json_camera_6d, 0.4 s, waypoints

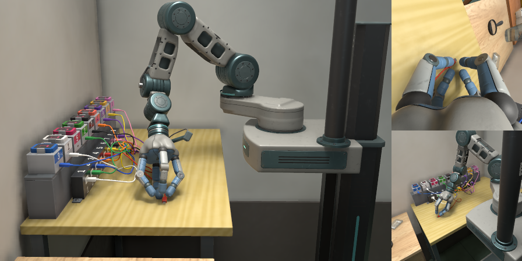R -94 160 1098, 8 87 -48, -96 -7 -27, 24, tips 0 -22 158, 21 0 158, 0 21 158, -20 0 157. Base. Camera 479, 0 -96 -27
{"arm": {"position": [-0.094, 0.160, 1.098], "rotation": [0.270, -0.482, -0.833, -0.960, -0.066, -0.273], "gripper": 0.024, "thumb": [0.000, -0.022, 0.158], "index": [0.021, 0.000, 0.158], "middle": [0.000, 0.021, 0.158], "ring": [-0.020, 0.000, 0.157]}, "base": [0.000, 0.000, 0.000]}

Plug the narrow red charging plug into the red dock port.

{"arm": {"position": [-0.094, 0.163, 1.099], "rotation": [0.270, -0.481, -0.834, -0.960, -0.065, -0.273], "gripper": 0.013, "thumb": [0.000, -0.016, 0.158], "index": [0.016, 0.000, 0.158], "middle": [0.000, 0.016, 0.158], "ring": [-0.016, 0.000, 0.158]}, "base": [0.000, 0.000, 0.000]}
